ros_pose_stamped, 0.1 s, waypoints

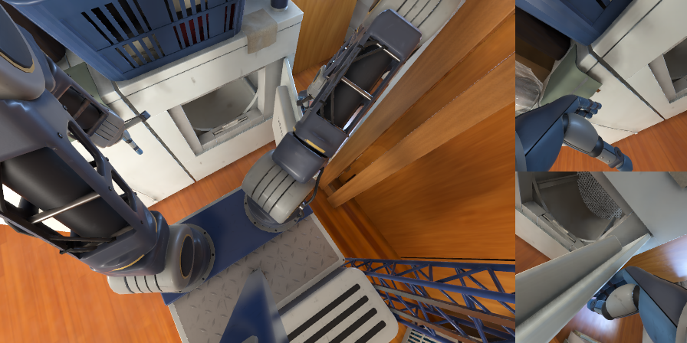R 482 -471 706, -25 6 -97, 94 -22 -25, 4, tips 13 31 104, 17 48 106, 3 48 105, -10 49 102. L 571 137 869, -8 -3 -100, -95 -32 8, 81, tips 13 10 103, 18 -89 104, 3 -89 105, -11 -90 102. Camera 110 -30 1427, 31 -19 -93, -51 -86 0
right_pose: {position: {x: 0.4815, y: -0.4710, z: 0.7063}, orientation: {x: -0.778, y: -0.615, z: 0.079, w: 0.101}}
right_gripper: {position: 0.0042}
right_thumb: {thumb_x: 0.0127, thumb_y: 0.0310, thumb_z: 0.1042}
right_index: {index_x: 0.0174, index_y: 0.0478, index_z: 0.1055}
right_middle: {middle_x: 0.0032, middle_y: 0.0477, middle_z: 0.1053}
right_ring: {ring_x: -0.0103, ring_y: 0.0486, ring_z: 0.1023}
left_pose: {position: {x: 0.5705, y: 0.1373, z: 0.8694}, orientation: {x: 0.811, y: -0.584, z: -0.023, w: 0.032}}
left_gripper: {position: 0.0806}
left_thumb: {thumb_x: 0.0126, thumb_y: 0.0103, thumb_z: 0.1033}
left_index: {index_x: 0.0178, index_y: -0.0890, index_z: 0.1043}
left_middle: {middle_x: 0.0034, middle_y: -0.0895, middle_z: 0.1053}
left_ring: {ring_x: -0.0106, ring_y: -0.0901, ring_z: 0.1021}

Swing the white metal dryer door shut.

right_pose: {position: {x: 0.4985, y: -0.4216, z: 0.7059}, orientation: {x: -0.759, y: -0.642, z: 0.068, w: 0.084}}
right_gripper: {position: 0.0041}
right_thumb: {thumb_x: 0.0131, thumb_y: 0.0309, thumb_z: 0.1045}
right_index: {index_x: 0.0173, index_y: 0.0475, index_z: 0.1055}
right_middle: {middle_x: 0.0032, middle_y: 0.0479, middle_z: 0.1055}
right_ring: {ring_x: -0.0103, ring_y: 0.0493, ring_z: 0.1023}
left_pose: {position: {x: 0.5704, y: 0.1374, z: 0.8691}, orientation: {x: 0.808, y: -0.587, z: -0.024, w: 0.032}}
